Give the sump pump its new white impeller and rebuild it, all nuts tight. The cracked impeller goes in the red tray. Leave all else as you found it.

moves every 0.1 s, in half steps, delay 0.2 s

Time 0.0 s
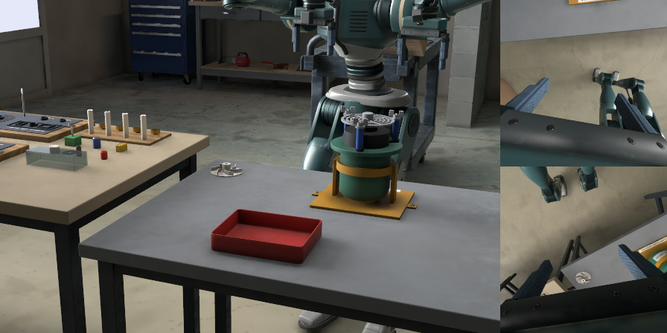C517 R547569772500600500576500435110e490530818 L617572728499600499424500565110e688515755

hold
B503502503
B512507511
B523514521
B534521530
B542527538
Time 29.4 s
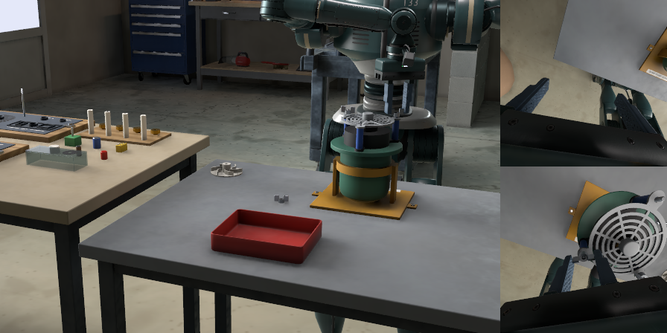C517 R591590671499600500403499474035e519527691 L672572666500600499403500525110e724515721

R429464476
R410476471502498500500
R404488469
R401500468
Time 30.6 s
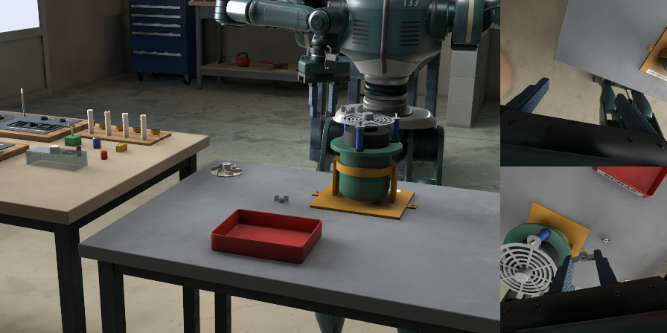C517 R537596651500600501404501472035e488535708 L672572666500600499403500525110e724515721

R456592485e493536505
R464596488
R473600491
R481600492
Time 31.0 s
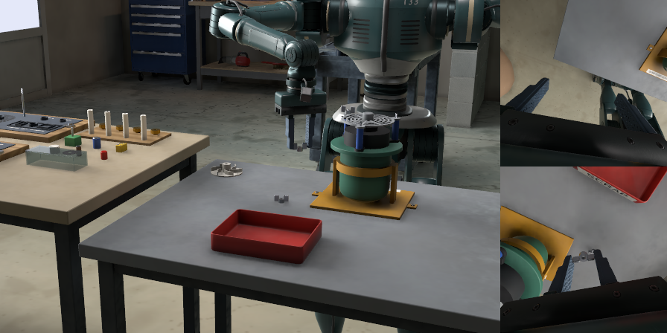C517 R528613648500600500404500471035e487544709 L672572666500600499403500525110e724515721

R489596495500498500500
R494586499
R498570500
R500550500
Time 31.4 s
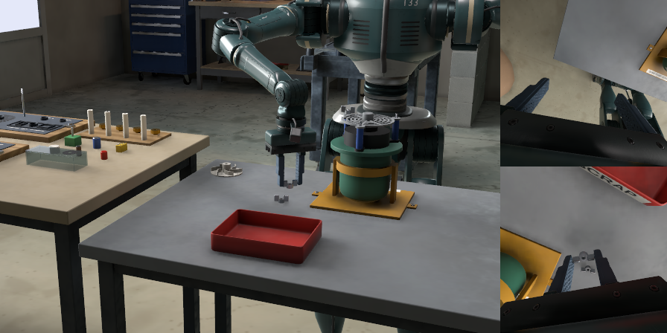C517 R524637646500600500404500470035e490554707 L672572666500600499403500525110e724515721

R500532500
R500520500
R500512500
hold
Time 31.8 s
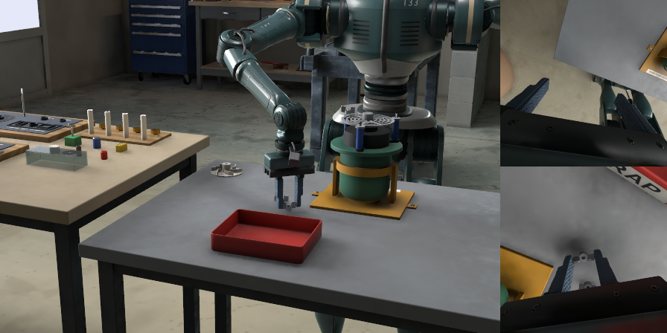C517 R524645646500600500404500470035e492559707 L672572666500600499403500525110e724515721

hold
hold
R500504500500500500511
hold
hold
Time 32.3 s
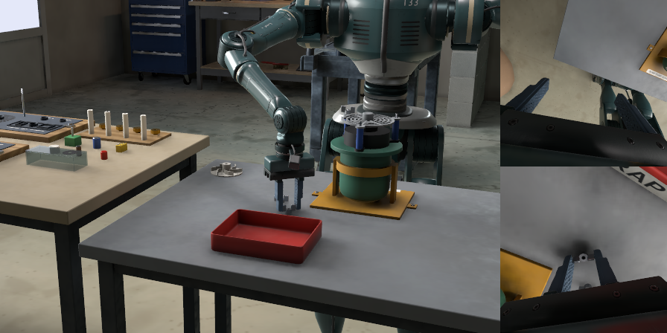C517 R524645646500600500404500470036e492559707 L672572666500600499403500525110e724515721

hold
R500488500
R500470500
R502446500500506500500
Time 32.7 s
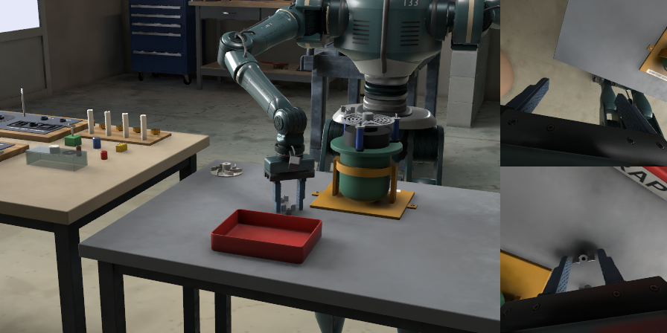C517 R524646646500600500405500470046e492559707 L672572666500600499403500525110e724515721

R504424503500514500500
R509410509500520500500e481448508
R514404514500524500500
R523402521500524500500
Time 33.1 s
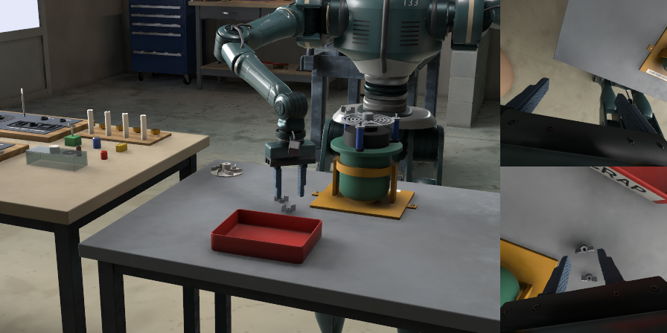C517 R524632647500600500403500477046e488550708 L672572666500600499403500525110e724515721

R529404527502524500500
R536408532502526500500
R543414539500526500500
R547420543500524500500
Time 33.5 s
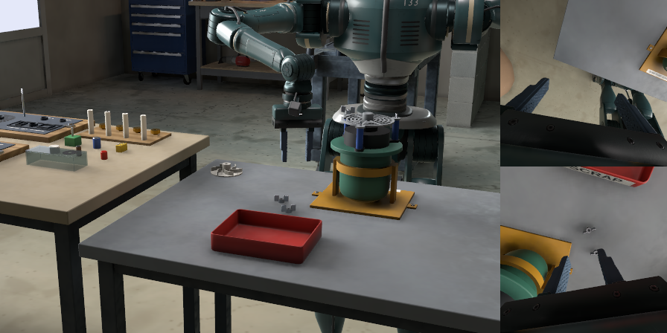C517 R530611652500600500400500496046e484540711 L672572666500600499403500525110e724515721

R552424548502524500500
R557432552502526500500e510458497
R561438555500526500500
R566448559500524500500
